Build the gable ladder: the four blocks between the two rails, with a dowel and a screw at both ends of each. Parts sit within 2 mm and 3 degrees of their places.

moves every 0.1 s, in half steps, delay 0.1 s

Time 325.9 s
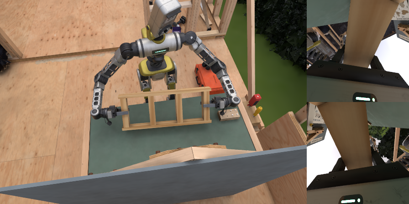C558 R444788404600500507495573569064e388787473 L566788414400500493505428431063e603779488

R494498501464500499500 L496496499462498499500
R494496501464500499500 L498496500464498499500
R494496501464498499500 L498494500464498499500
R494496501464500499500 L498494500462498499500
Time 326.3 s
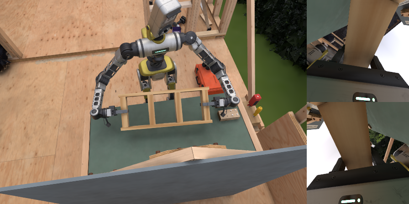C558 R443788404600499507497589546064e390789473 L565788414400501492503412454063e602781488

R494498503464500499500 L496496501462498499500e500502502
R494498503464500499500 L496496501464498499500
R496496501464500499500e498496498 L498494500464498499500
R496498501464500499500 L498496500464498499500
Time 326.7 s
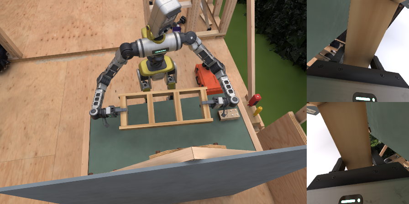C558 R442788404600499508499598520064e392791472 L564788414400501492501402480063e602781488

R494498501464500499500 L496496501462498499500
R494498501464500499500 L496496501462500499500
R494496501464500499500 L496494501462500499500
R494498501464500499500 L496494501464500499500
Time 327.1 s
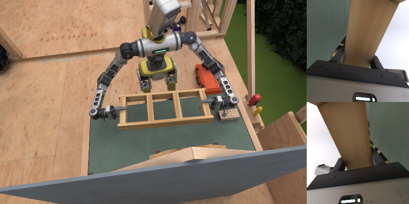C558 R441788404600499508501600492064e393792472 L564788414400501492499400508063e600783488

R494498501464500499500 L496494501464500499500
R494496501464500499500 L498494500462500499500
R496496501464500499500 L498496502462500499500
R494496501464500499500 L496496503462500499500
